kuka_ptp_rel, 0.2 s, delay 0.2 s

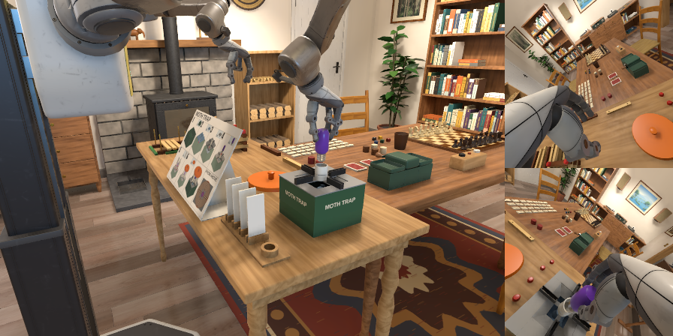R joints 96 55 -106 109 -127 50 -94, 606 -143 259, 0 -1 -100, 99 14 0, 31, tips 14 25 134, 26 73 135, 6 73 135, -11 46 60. L joints 80 84 -72 122 -116 74 -103, 554 297 382, 0 0 -100, -97 -26 0, 47, tips 13 -19 134, 25 -82 135, 6 -82 135, -11 -44 71. Torso joints 846. Base. Camera 53 -857 487, 40 85 -34, 90 -43 -2

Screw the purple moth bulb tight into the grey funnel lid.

R: PTP_REL {A1 0.02, A2 -0.03, A3 0.00, A4 -0.06, A5 0.07, A6 -0.01, A7 -0.05}
R: GRIP(16.3)
L: PTP_REL {A1 -0.01, A2 0.03, A3 0.00, A4 -0.10, A5 0.04, A6 -0.07, A7 -0.11}
L: GRIP(47.2)
